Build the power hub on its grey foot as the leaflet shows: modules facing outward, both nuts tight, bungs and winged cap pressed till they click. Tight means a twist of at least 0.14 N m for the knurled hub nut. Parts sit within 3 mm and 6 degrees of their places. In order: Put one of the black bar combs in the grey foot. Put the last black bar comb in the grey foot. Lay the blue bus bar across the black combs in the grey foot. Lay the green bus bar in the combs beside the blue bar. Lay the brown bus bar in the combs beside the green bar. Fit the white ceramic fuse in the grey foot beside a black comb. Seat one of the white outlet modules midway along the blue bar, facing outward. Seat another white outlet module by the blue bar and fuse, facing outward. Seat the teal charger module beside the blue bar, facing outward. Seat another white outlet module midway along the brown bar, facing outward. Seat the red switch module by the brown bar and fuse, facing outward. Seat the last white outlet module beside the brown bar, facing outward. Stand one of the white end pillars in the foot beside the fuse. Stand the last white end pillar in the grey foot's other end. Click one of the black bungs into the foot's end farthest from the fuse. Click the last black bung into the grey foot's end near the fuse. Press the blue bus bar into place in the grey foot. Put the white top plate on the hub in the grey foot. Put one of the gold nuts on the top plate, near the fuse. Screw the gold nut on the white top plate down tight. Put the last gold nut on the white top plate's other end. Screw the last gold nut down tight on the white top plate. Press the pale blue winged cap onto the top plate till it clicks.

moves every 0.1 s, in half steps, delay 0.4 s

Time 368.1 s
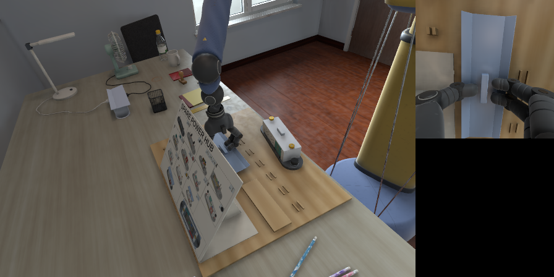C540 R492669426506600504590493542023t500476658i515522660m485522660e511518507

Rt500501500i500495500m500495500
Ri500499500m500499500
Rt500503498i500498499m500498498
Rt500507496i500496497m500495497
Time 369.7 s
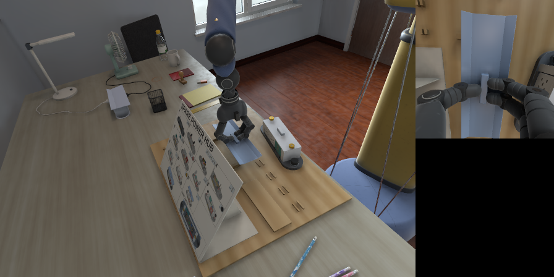C540 R510655427503600502593497535009t500483658i515514659m485513660e511511518

R617462509500512502500e499498492
R596482507500508502500
R561510502500504502500
R529522501502502500500
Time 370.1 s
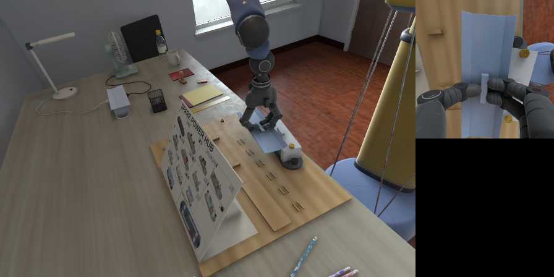C540 R534646429499600500596501526009t500483658i515514659m485513660e511510522

R510514500
hold
hold
hold
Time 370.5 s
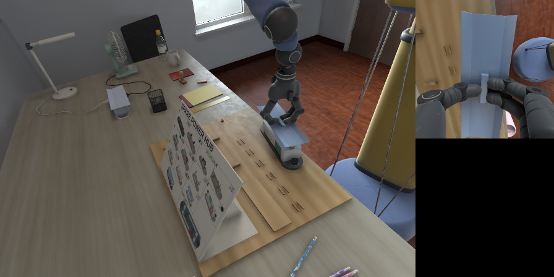C540 R548646430497600500598503522009t500483658i515514659m485513660e511512518

hold
hold
hold
R502504500499500494500
R504512499500500490500
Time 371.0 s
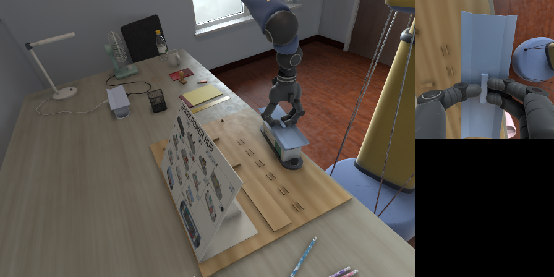C540 R548647430498600500598502522009t500483658i515514659m485513660e511512518

R502514502
R504514499
R502514500
R502514500
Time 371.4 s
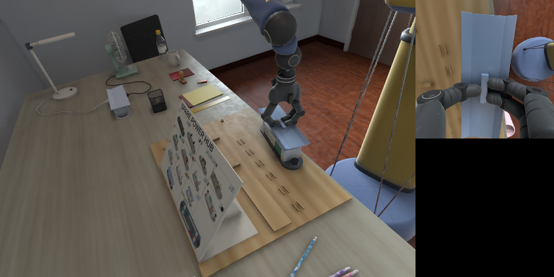C540 R548648430502600501598498522009t500483658i515514659m485513660e511513519

R502508500
hold
hold
hold
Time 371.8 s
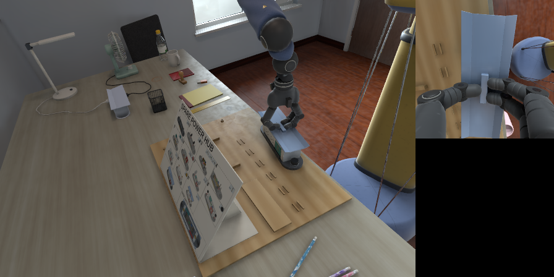C540 R548652430503600501598497522009t500483658i515514659m485513660e511515519

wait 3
R502500500m500492496
R502504500
R502508500
R502510500
R502514500
R502516500
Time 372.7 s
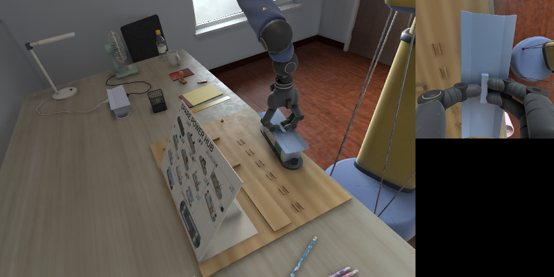C540 R549653430502600501598498522008t500483658i515514659m485514660e512516519

R502520500
R502522500
hold
hold
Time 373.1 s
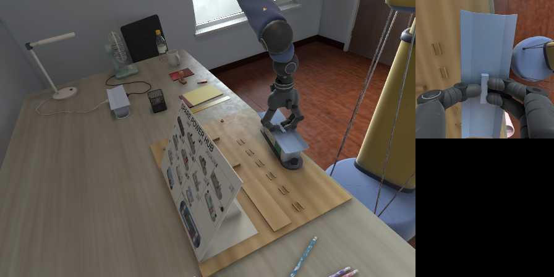C540 R549653430502600500598498522008t500483657i515514659m485513659e512516519

hold
R502516500
R502510500
R502506500
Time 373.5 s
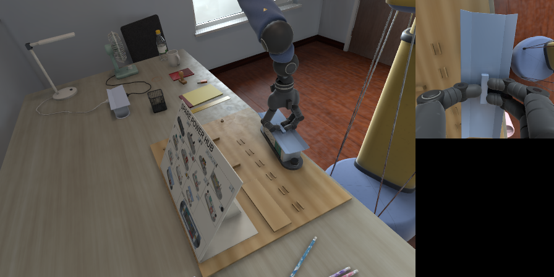C540 R549653430502600500598498522008t500483657i515514658m485514659e512516519

R502500500
R502494500e500494500
R502490500e498488500
hold
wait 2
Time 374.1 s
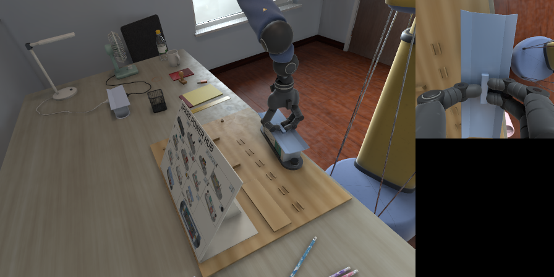C540 R549653430502600500598498522008t500483657i515514659m485514659e512516519

hold
R502494500t500509495i500491496m500491495
hold
hold
R502496500t500505498i500496498m500495498
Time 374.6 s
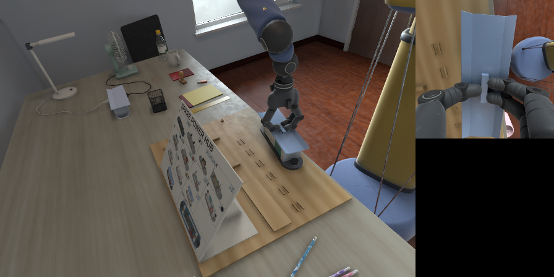C540 R549652430502600501598498522009t500483658i515514660m485514661e511515518

R502498500t500499500i500500499m500499500
Rt500498500i500501500m500501500
Rt500497500i500503500m500503500
R502500500t500497500i500504500m500504500
R502496500t500493500i500509500m500509500
R504478499t500486500i500515499m500516499
R504454499t500483506i500521509m500521509
R504432499t500484510i500515508m500516508
R502416500i500510507m500509506
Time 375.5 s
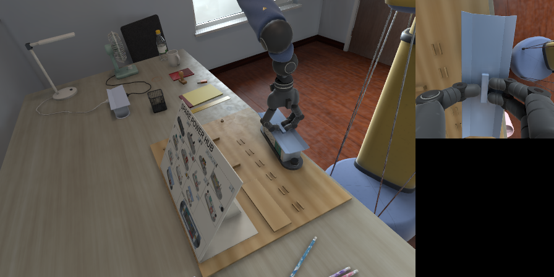C540 R548653430502600501598498522016t500479658i515518660m485518661e511515518

R502398502m500503502e495442517
R502390500
R502404500
R502430500
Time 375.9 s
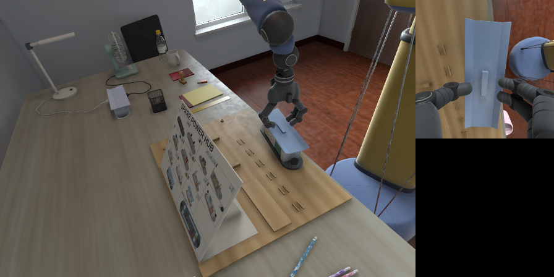C540 R549642430502600500598498522056t500460666i515538668m485539668e511509521

R502462500
R504484497
hold
hold
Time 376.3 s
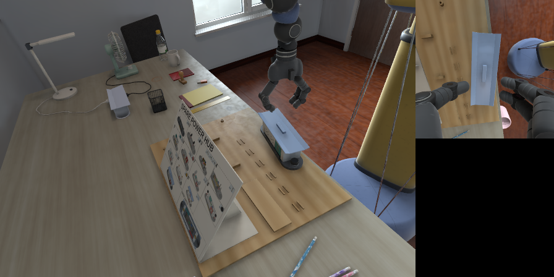C540 R548623431502600500598498522061t500458669i515541669m485541670e510498524

hold
hold
hold
hold
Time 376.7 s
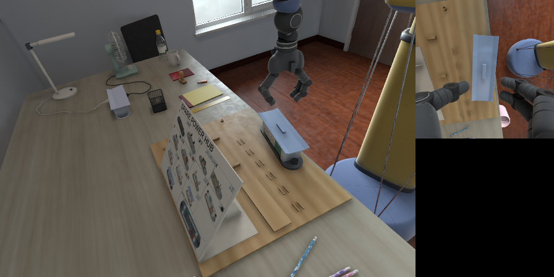C540 R548620430502600501598498522061t500458668i515541669m485541670e510497524

hold
hold
hold
hold
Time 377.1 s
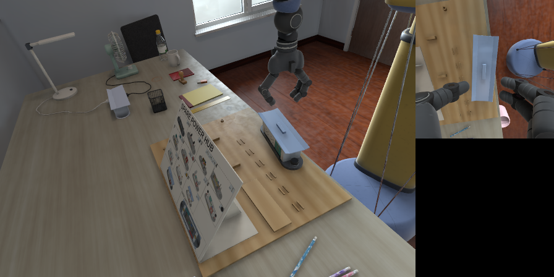C540 R548620430502600501598497522061t500458668i515541669m485541670e510497524

hold
hold
hold
hold
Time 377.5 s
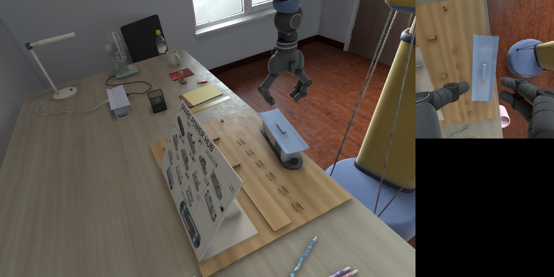C540 R548620430502600501598497522061t500458668i515541669m485541670e510497524

done
